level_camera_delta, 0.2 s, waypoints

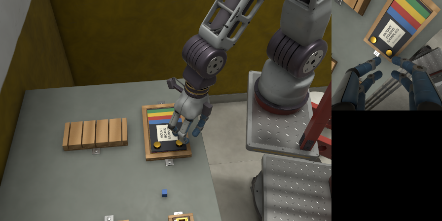R 56 696 544, -12 99 -8, 68 14 72, 22, tips 19 -19 147, 18 19 146, -18 18 146, -18 -18 146. Base. Camera 1660, 0 74 67, 100 0 0

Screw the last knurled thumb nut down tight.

R500466501489500516519t500489500i500511500m500512500r500488500 B500500500
